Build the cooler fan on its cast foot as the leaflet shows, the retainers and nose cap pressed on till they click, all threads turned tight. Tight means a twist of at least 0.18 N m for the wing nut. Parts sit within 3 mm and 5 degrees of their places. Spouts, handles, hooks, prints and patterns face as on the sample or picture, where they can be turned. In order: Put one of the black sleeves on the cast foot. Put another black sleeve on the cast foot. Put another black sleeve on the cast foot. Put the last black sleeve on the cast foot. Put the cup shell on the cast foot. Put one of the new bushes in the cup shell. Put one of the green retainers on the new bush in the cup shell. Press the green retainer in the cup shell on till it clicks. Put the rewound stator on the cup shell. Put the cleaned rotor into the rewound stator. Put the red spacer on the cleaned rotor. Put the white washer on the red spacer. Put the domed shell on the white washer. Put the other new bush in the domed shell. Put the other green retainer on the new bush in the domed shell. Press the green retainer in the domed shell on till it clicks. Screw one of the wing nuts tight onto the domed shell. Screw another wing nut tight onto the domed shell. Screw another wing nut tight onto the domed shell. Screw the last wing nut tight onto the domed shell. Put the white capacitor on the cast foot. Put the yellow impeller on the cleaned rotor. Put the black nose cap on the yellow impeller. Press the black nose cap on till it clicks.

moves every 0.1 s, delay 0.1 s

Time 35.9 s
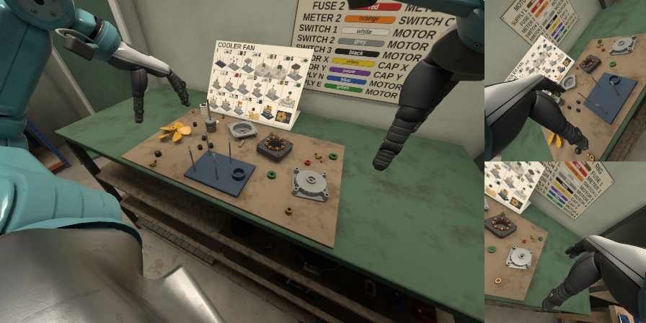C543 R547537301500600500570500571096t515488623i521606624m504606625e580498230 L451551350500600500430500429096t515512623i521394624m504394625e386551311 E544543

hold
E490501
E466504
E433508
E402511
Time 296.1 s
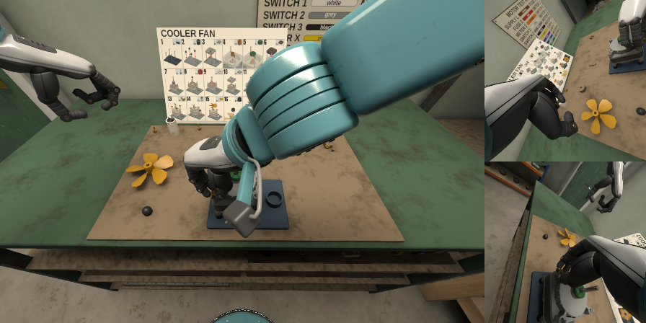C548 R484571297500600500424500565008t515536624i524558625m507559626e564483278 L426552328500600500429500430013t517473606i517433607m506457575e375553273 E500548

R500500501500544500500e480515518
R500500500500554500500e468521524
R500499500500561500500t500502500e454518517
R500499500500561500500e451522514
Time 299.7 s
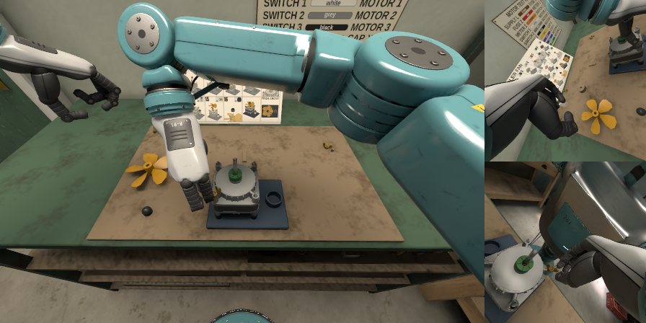C548 R479570295500600500524500403007t515536624i524558625m507558625e536528301 L426553328500600500429500430013t517473606i517433607m506457575e375553273 E500548

R499502504500504500500
R500500508500517500500
R501500510500533500500e528498506
R502500510500540500500e536500507
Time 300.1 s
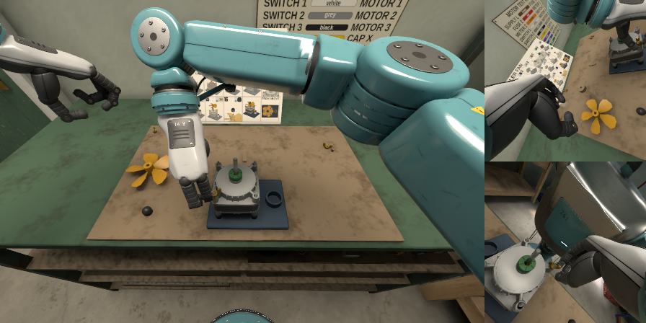C548 R479571298500600500500500400009t515536624i524561626m507558625e541528303 L426553328500600500429500430013t517473606i517433607m506457575e375553273 E500548

R503500508500536500500
R503500507500532500500i499494498
R503500507500530500500i499492498
R505500507500530500500i498491497
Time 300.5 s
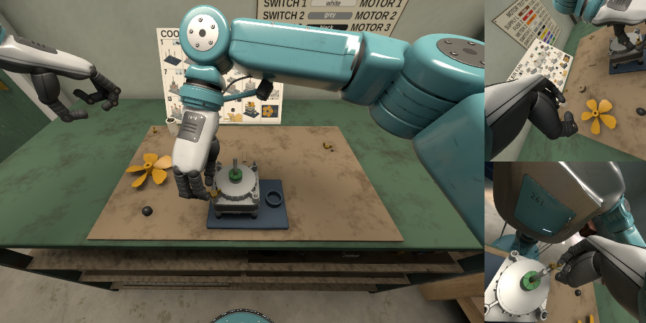C548 R480571300500600499454500411010t515536624i525564627m507558625e555528304 L426553328500600500429500430013t517473606i517433607m506457575e375553273 E500548

R506501507501529500500i498490497e533491497
R506501506501529500500i497488497e532488495
R507500506500530501500i497487496e531489494
R506500505500523501500i497485496e524490494
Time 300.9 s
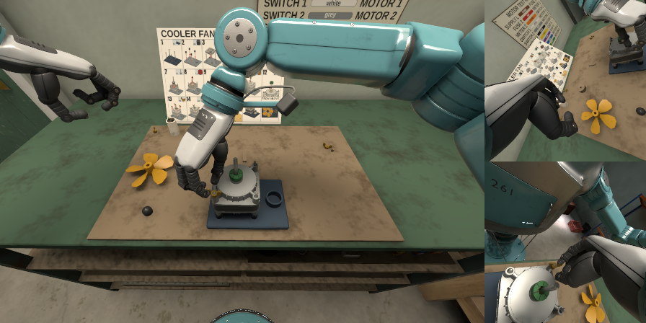C548 R482571301500600500422500437010t515536624i525564627m507558625e567524303 L426553328500600500429500430013t517473606i517433607m506457575e375553273 E500548

Ri497484495e511495497
R503501504i496483495
R503501504i496482494
hold
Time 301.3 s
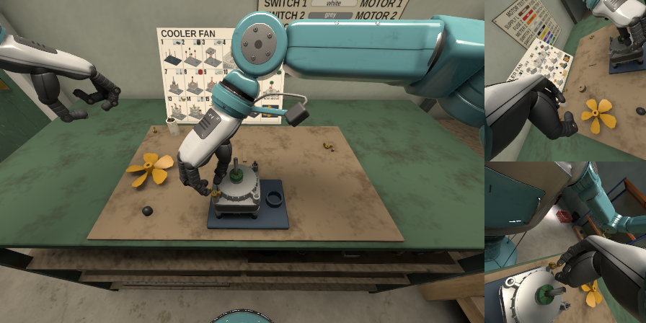C548 R482570301499600499416499445010t515536624i525563627m507558625e570523302 L426553328500600500429500430013t517473606i517433607m506457575e375553273 E500548

Ri496481493
Ri496480492
Ri496480492
Ri496479492
